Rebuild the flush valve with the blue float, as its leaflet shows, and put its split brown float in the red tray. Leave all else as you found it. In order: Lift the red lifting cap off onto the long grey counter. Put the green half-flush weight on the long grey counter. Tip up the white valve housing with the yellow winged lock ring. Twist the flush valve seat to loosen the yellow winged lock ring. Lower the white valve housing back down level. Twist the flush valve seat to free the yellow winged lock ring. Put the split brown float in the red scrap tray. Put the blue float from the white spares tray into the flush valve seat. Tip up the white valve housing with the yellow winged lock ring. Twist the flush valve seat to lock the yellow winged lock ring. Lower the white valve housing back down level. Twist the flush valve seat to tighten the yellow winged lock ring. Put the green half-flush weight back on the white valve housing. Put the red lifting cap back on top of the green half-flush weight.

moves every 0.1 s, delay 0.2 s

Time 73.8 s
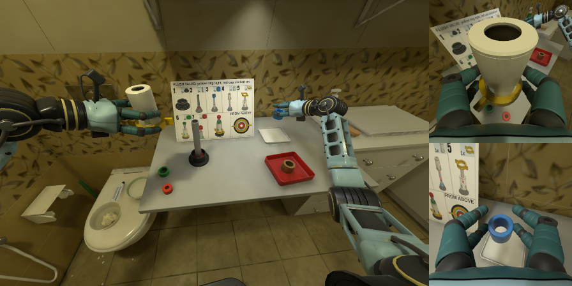C543 R580577402462544581591500543038t519473631i519527631m481529632r481471632e593591291 L458551335564542565572499431043t519531631i519472631m481457631r481544631e384572250 E489541

R437483460500480500500m500494499e493508498
R435487459500480501500m500493499e491509499
R435488459500480501500r500507498e489508500
R434489459500480501500m500493498e488507502
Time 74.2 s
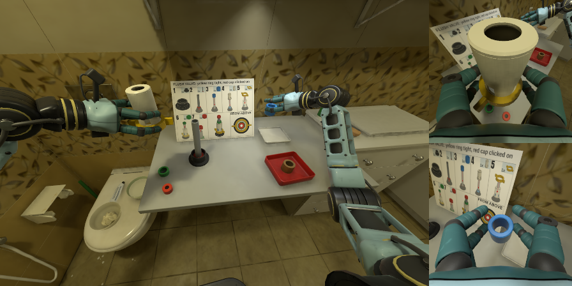C542 R562570391448544573582499558038t519473631i519527631m481529632r481471632e592593291 L458551335564542565572499431043t519531631i519472631m481457631r481544631e384572250 E489541

R435489459500479500500m500492498e486505504
R434489458500479500500r500508498e484504506
R435489458500479500500e482502508
R434488459500479501500m500492498e480501509
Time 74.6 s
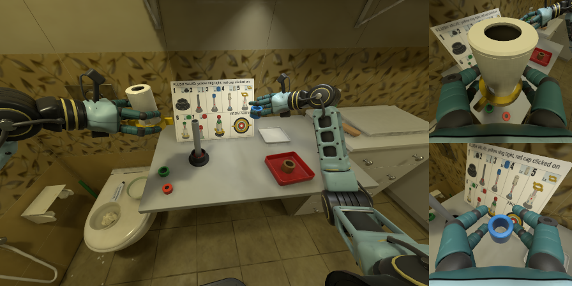C542 R542566379435544562568499573038t519473631i519527631m481529631r481471631e588595291 L458551335564542565572499431043t519531631i519472631m481457631r481544631e384572250 E489541

R435489459500479501500m500491498r500509498e478500511
R435489460500480501500e476499512
R439490461500481500500e476498512
R449490468500484500500e478497510
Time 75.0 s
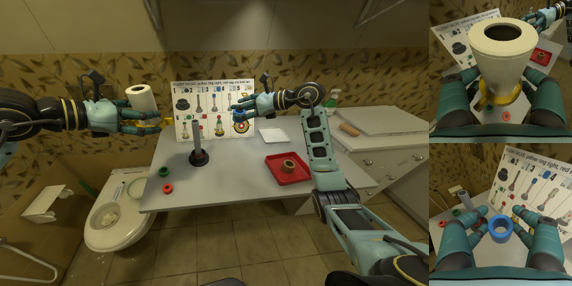C542 R522563367423544547552499585038t519473631i519527631m481529631r481471631e582596294 L459551335564542565572499431043t519531631i519472631m481457631r481544631e384572250 E489541

R462493475500488500500m500490498r500510498
R477495484500492501500
R487497490
Rm500489498
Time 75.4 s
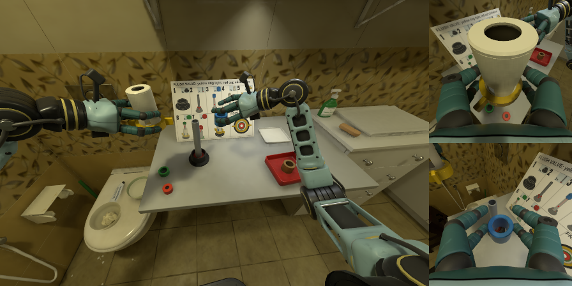C542 R507561358417544534538499592038t519473631i519527631m481529631r481471631e577595297 L459551335564541565572498431043t519531631i519472631m481457631r481544631e384572250 E489541

Rr500511498
hold
hold
Rm500488497r500512498
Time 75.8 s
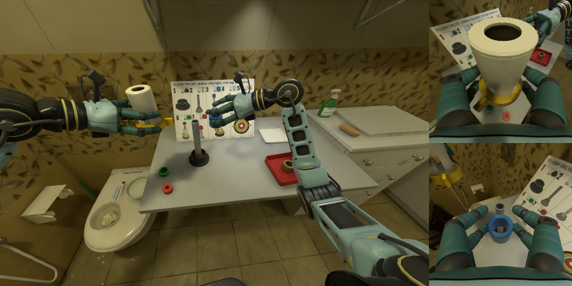C542 R504560356416544532535500594038t519473631i519527631m481528631r481472631e576595297 L459551335564541565572498431043t519531631i519472631m481457631r481544631e384572250 E489541

hold
hold
R489497502
R476494506m500488497r500513498
R463492511
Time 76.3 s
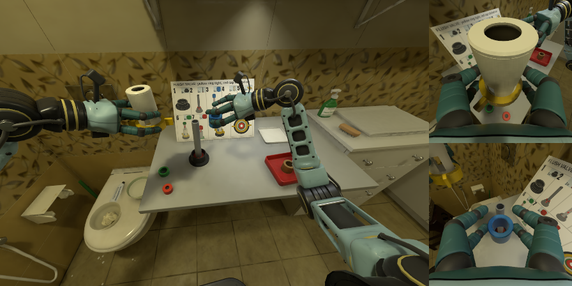C542 R504560356416543532535500594038t519473631i519527631m481528631r481471631e576595297 L458551335564541565572499431043t519531631i519472631m481457631r481544631e384572250 E489541

R457492514500500499500m500487497
R457495514r500514497
R462499512e473489510
R473505508
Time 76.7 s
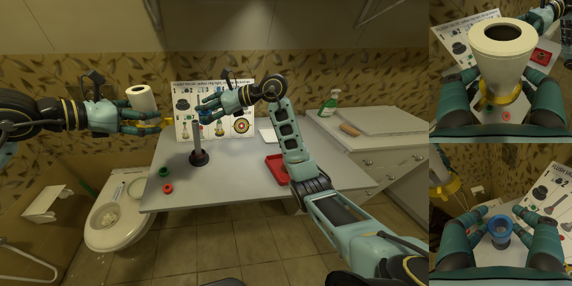C542 R492558360416544531535500594038t519473631i519527631m481528631r481471632e569590302 L459551335563541565572499431043t519531631i519472631m481457631r481544631e384572250 E489541

R485509504
R494513501m500486497r500515496
R499515500
R501520499
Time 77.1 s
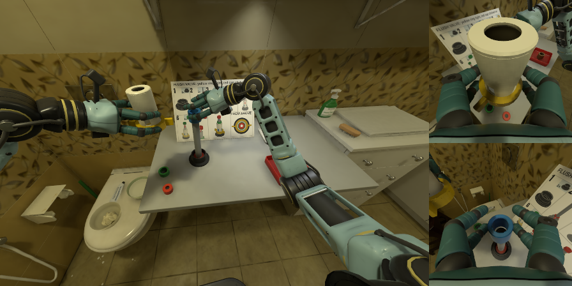C542 R485560363416544532535499594038t519473631i519527631m481528631r481472632e565590302 L459551335564541565572498431043t519531631i519472631m481457631r481544631e384572250 E489541

R501527499r500515496
R501539499m500485497
R501549499e505526481
R501557499e505529477
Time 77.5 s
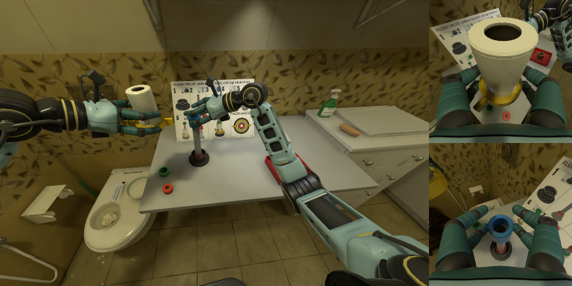C542 R485568363416544532535499594038t519473631i519527631m481529631r481472631e566594300 L459551335564541565572498431043t519531631i519472631m481457631r481544631e384572250 E489541

R501560499r500515496e505528476
R501561499m500484496r500515495e505525475
R501561498e505523476
R501557498m500483496e504519478
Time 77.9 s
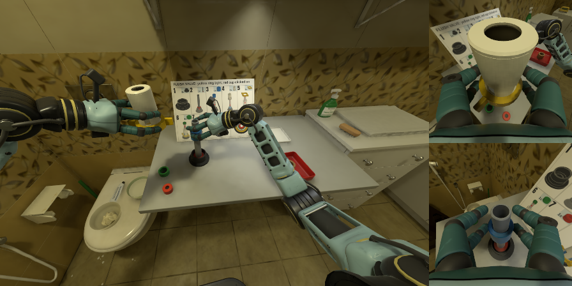C542 R485585363416544532535499594038t519473631i519527631m481529631r481472631e568602292 L459551335564541565572498431043t519531631i519472631m481457631r481544631e384572250 E489541

R501551498r500516496e503516481
R501541499
R501531499
R501519499m500482496
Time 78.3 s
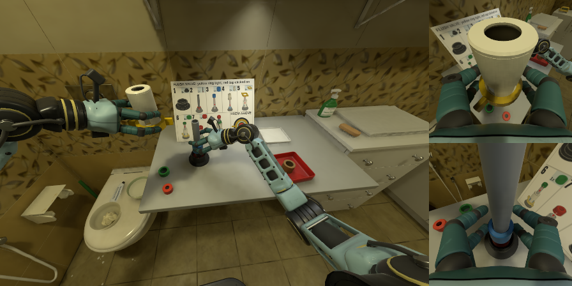C542 R485602363416544532535499594038t519473631i519527631m481529631r481472631e569608286 L459551335564541565572498431043t519531631i519472631m481457631r481544631e384572250 E489541

Rm500482495
R501504499500500500500
Rm500482495
R500500499r500517496
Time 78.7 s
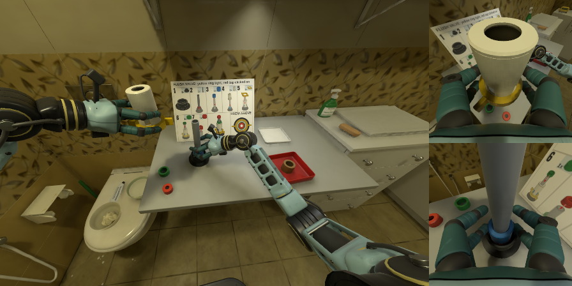C542 R485607363416544532535499594038t519473631i519527631m481528631r481472631e569609284 L459551335564541565572498431043t519531631i519472631m481457631r481544631e384572250 E489541

Rm500481495
Rt500494500i500507500m500488496r500511497
Rt500485500i500515500m500498498r500500499
Rm500501499r500498500
Rt500491500m500503499r500496500
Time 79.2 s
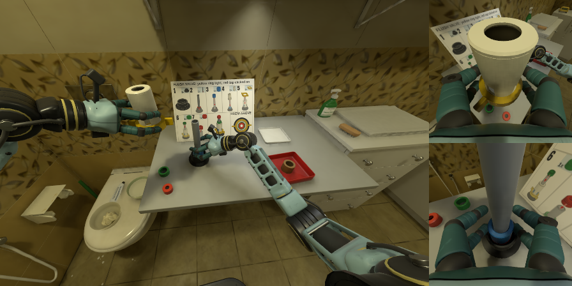C542 R485607363416544532535500594043t519470631i519529631m481528631r481472631e569609284 L459551335564541565572498431043t519531631i519472631m481457631r481544631e384572250 E489541

Rm500505500r500494500
Rm500506500r500492500
Rm500509501r500491501
Rm500508501r500492501
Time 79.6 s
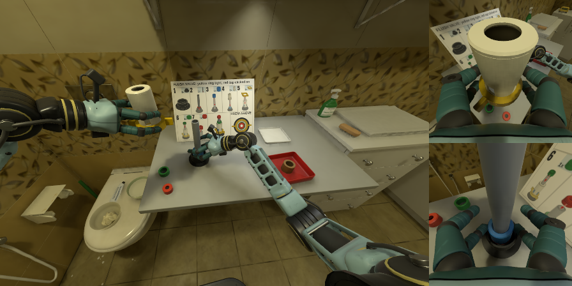C542 R485607363416544532535500594067t519458631i519541631m481532630r481467631e569609284 L459551335564541565572498431043t519531631i519472631m481457631r481544631e384572250 E489541

Rm500507501r500495500
Rm500504500
hold
hold
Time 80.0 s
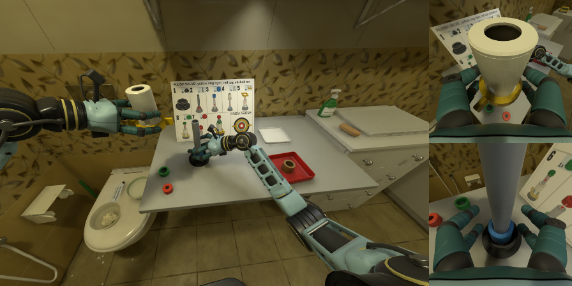C542 R485607363416544532535500594067t519458631i519541631m481541631r481459631e569609284 L459551335564541565572498431043t519531631i519472631m481457631r481544631e384572250 E489541

R502498498
R509493496
R518486493
R529476489
R538467486500500501500
R543459484501499504500e526498493
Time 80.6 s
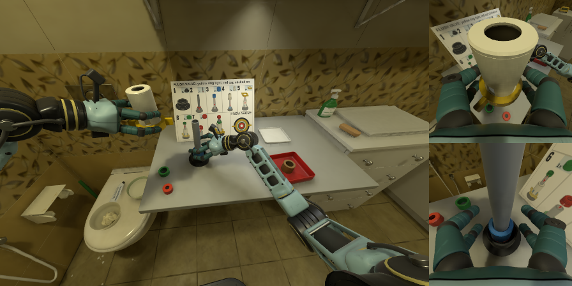C542 R488605362416544532535499594067t519458631i519541631m481542631r481458631e573609284 L459551335564541565572498431043t519531631i519472631m481457631r481544631e384572250 E489541

R544454483502499506500e524498492 L502499500
R541450484504499510500 L509502508
R538448485505499513500 L519504518500500501500
R535448487505499516500 L531508531
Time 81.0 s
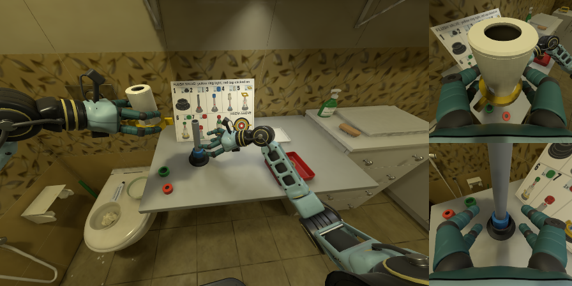C542 R500593357415540533535500594067t519458631i519542631m481542631r481458631e580609281 L459551335564541565572498431043t519531631i519472631m481457631r481544631e384572251 E489541

R532450488505499516500 L541510542499500502500
R526459491505499514500 L546512548
R519469493504499510500 L547512547
R512480495502500507500 L540511539
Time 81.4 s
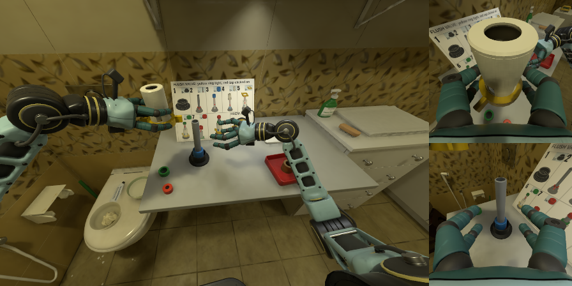C542 R510577354410526534535500594067t519458631i519542631m481542631r481458631e585609278 L467553345564543564572499430043t519531631i519472631m481457631r481544631e393573263 E489541

R507488496501500504500e497502499 L530508529501499501500
L519505517
L510502509
hold
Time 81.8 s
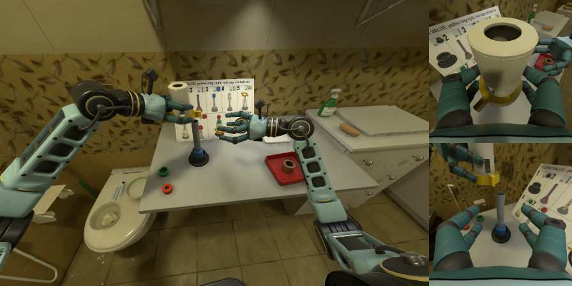C543 R514571352408518534535500594067t519458631i519542631m481542631r481458631e584609277 L479557356563544564572499430043t519531631i519472631m481457631r481544631e402572272 E489541

hold
hold
L500499499
hold
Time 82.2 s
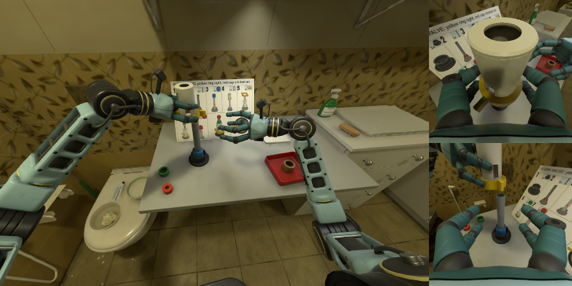C542 R514570352408518534535500594067t519458631i519542631m481542631r481458631e584609277 L481557358562544565572500431043t519531631i519472631m481457631r481544631e403572273 E489541

hold
Rt500488500i500512500m500512500r500488500 L505505505
R500499499t500482500i500521500m500520500r500480500 L509512510
Rt500482500i500519500 L512523513
L511534513
L508543508500500500500
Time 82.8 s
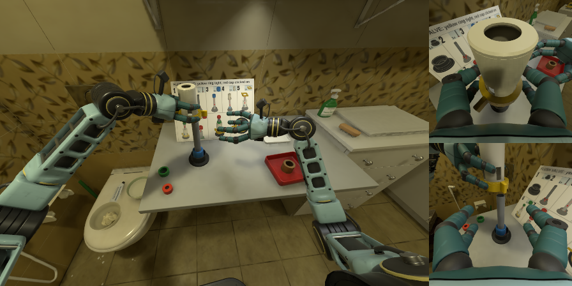C542 R514570352408518534535500594099t518442632i519557632m481557632r481443631e584609277 L483560361563544565572500431043t519531631i519472631m481457631r481544631e405573275 E489541

Rr500498500 L504548504
L501551500
L500550499e501525488
L500542498
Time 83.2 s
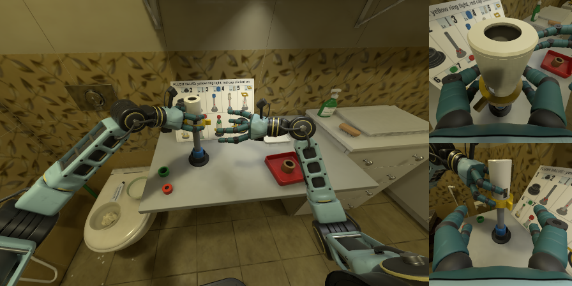C543 R514570352408518534535500594108t518438631i519562631m481562631r481438631e584609277 L485574363563544565572500431043t519531631i519472631m481457631r481544631e406579273 E489541

L500532498
L500519499
L500510499
L500504499
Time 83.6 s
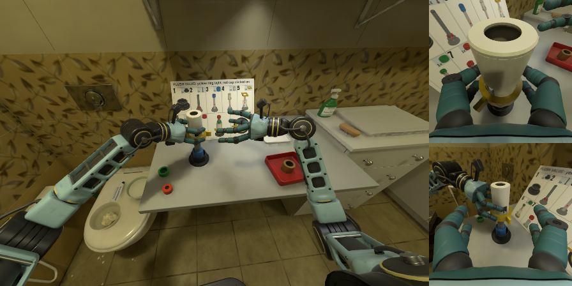C543 R514570352408518534535500594108t518438631i519562631m481562631r481438631e584609277 L485586363563544565572499431043t519531631i519472631m481457631r481544631e406585270 E489541

hold
hold
hold
L500504498500500501500
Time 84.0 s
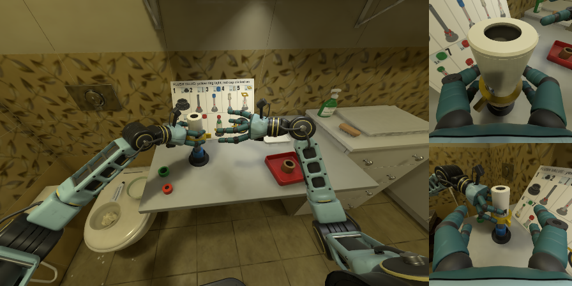C542 R514570352408518534535500594108t518438631i519562631m481562631r481438631e584609277 L485587363563544565572500431043t519531631i519472631m481457631r481544631e406585270 E489541

L500509498
L500515498500500502500
L500518498
L499523499
L499527499
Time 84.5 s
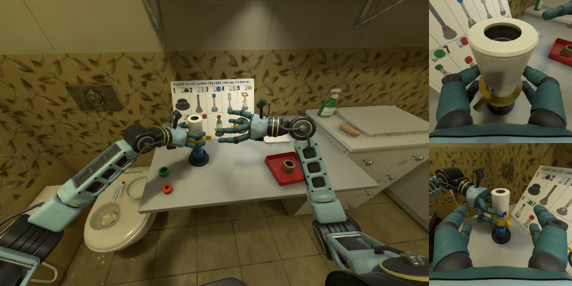C542 R514570352408518534535500594108t518438631i519562631m481562631r481438631e584609277 L485590363562545565572501431043t519531631i519472631m481457631r481544631e406587269 E489541

L499530499
L500532498
L500531498
L500529498
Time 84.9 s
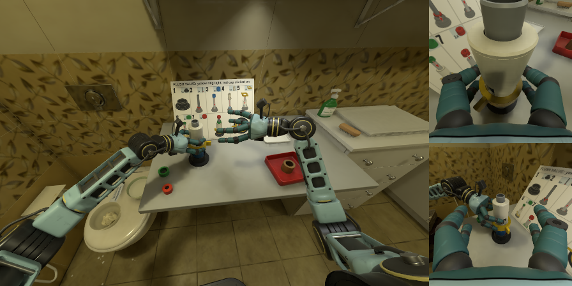C543 R514570352408518534535500594108t518438631i519562631m481562631r481438631e584609277 L485599363562545565572501431043t519531631i519472631m481457631r481544631e406590267 E489541

L500525499
L500520499500501500500
L500514499500505500500
L499509499500510500500
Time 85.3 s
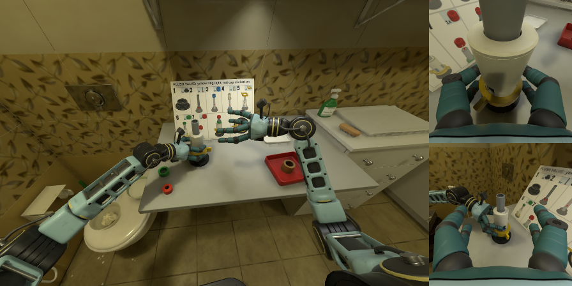C542 R514570352408518534535500594108t518438631i519562631m481562631r481438631e584609277 L485608363562545564572501430043t519531631i519472631m481457631r481544631e407592265 E489541

L498504500500515500500
L498504500500518501500
L498503500500520501500
L498503500500521501500
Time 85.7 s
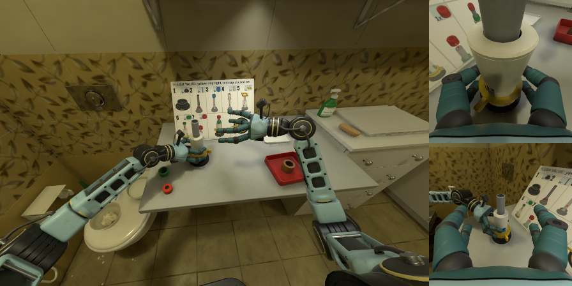C542 R514570352408518534535500594108t518438631i519562631m481562631r481438631e584609278 L485609364570545556563501422043t519531631i519472631m481457631r481544631e407591267 E489541

L498503500500522500500
L498503500500521500500
L499500500500519500500
L499496500500516500500
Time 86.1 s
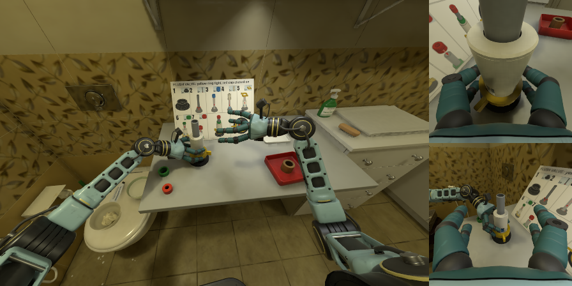C542 R514570352408518534535500594108t518438631i519562631m481562631r481438631e584609278 L485609364580545540544500410043t519531631i519472631m481457631r481544631e411590271 E489541

L499491499
L499486499
L500485498
L500487498
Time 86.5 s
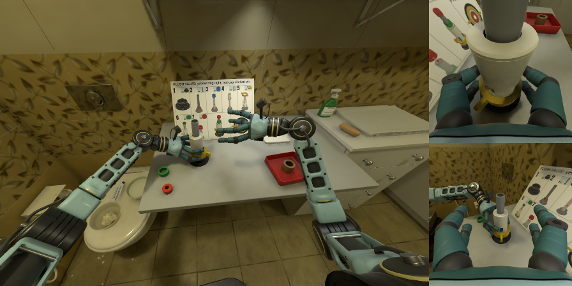C543 R514570352408518534535501594108t518438631i519562631m481562631r481438631e584609277 L485608363585545529532500405043t519531631i519472631m481457631r481544631e415587274 E489541

hold
hold
L500497499500501500500t499484496i501528490m501543489r501457489
hold
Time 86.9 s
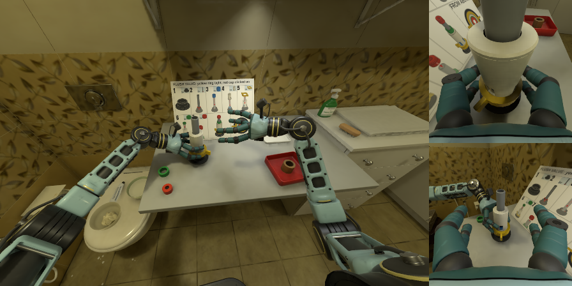C543 R514570352408518534535500594108t518438631i519562631m481562631r481438631e584609277 L485605363585545528532500405043t519531631i519472631m481457631r481544631e415586275 E489541

hold
hold
hold
R496500499502500501500 L499486498499499499500
R494500500503500503500 L498474498498497498500
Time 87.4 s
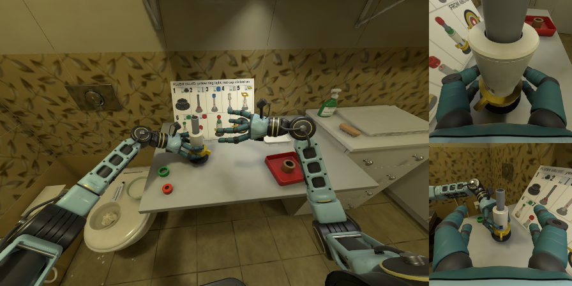C543 R514570352408518534535500594108t518438631i519562631m481562631r481438631e584609277 L485605363585545528531500405043t518531631i519472631m481457631r481544631e415586275 E489541

R491500500504499504500 L495465499493493495500
R490501500505499505500 L492464499488489492500
R490501500505499504500 L490468499484485489500
R490501500505500504500 L489474499482483488500
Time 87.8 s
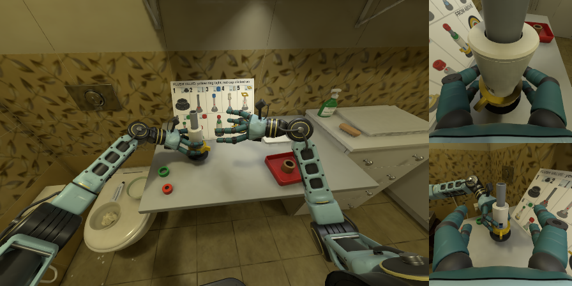C543 R512570352407513534534498594108t518438631i519562631m481562631r481438631e582610276 L484595363585543531538491408043t518531631i519472631m481457631r481544631e412584275 E489541

R490501500505500504500 L489478499481482487500
R489501500506500505500 L489480499481482487500
R489501501506500505500 L489481499481483487500
R488501501507500505500 L489481499481483487500
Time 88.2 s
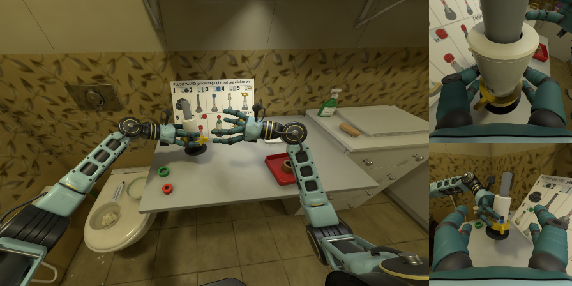C543 R509571353406508534534495594108t518438631i519562631m481562631r481438631e580612275 L481589364584539537550471418043t518531631i519472631m481457631r481544631e408583273 E489541

R487501501507500505500 L490482499481483487500
R486502501508500506500 L489482499481482487500
R485502501508500506500 L490481499482482487500
R485502501508500506500 L490481499482482487500
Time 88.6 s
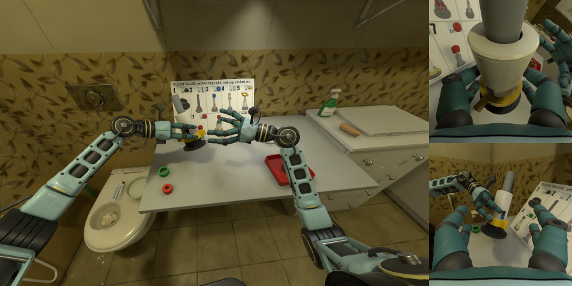C543 R505571354406500534534490593108t518438631i519562631m481562631r481438631e576614274 L478584364582537545558448437043t518531631i519472631m481457631r481544631e404581270 E489541

R485501501508500506500 L490481499481482487500
R486501501508501506500 L490481499481483487500
R487501501508501506500 L489481500481482487500
R487501501507501506500 L490481499481483487500
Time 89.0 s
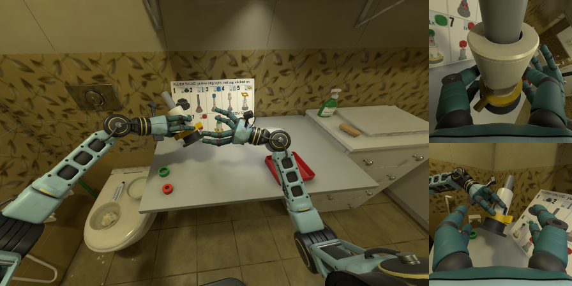C543 R501572354406491534535484592108t518438631i519562631m481562631r481438631e571616273 L474579364577536553560430460043t518531630i519472631m481457631r481544631e400578268 E489541

R489501500507501505500 L490481499481482487500
R491501500506501504500 L490481499481482487500
R493501500505501503500 L490480500481482488500
R493501500505500503500 L490481500481483488500
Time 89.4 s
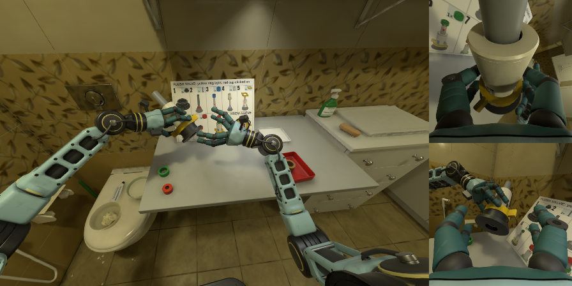C543 R497572355407483534537479591108t518438631i519562631m481562631r481438631e567617271 L471573365571537559554417487043t518531630i519472631m481457631r481544631e397574267 E489541

R493501500505500503500 L490481500481483488500
R493501500505500503500 L490481500482483488500
R493500499504501503500 L492485499485486490500
R494500499503501502500 L495488499489489492500
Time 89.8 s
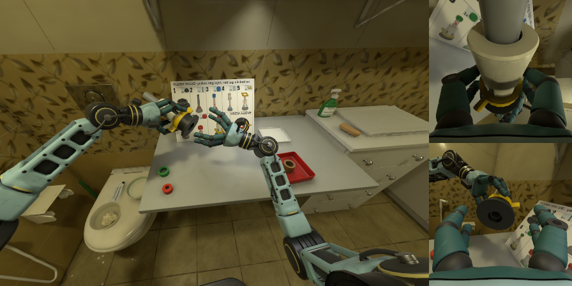C543 R495572355408479533538475589108t518438631i519562631m481562631r481438631e564618271 L468568365565541564543411513043t518531630i519472631m481457631r481544631e395570267 E489541

L497492499493493495500
R498500500502500501500
hold
R500499499
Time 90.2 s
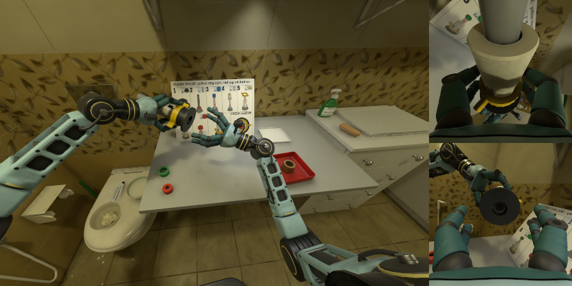C543 R493572356409476533539474588108t518438631i519562631m481562631r481438631e562618270 L466566366561543566535410526043t518531630i519472631m481457631r481544631e395568268 E489541

L501498498
hold
hold
L500499498499500500500
L500499499
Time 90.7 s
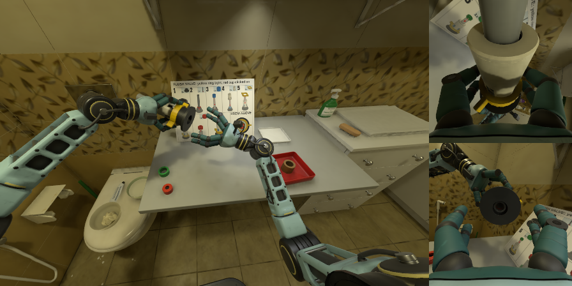C543 R493572356409476533539473588108t518438631i519562631m481562631r481438631e562618270 L466565366561544566535410527043t518531630i519472631m481457631r481544631e395568268 E489541

Lt501484496m500542489
hold
hold
hold
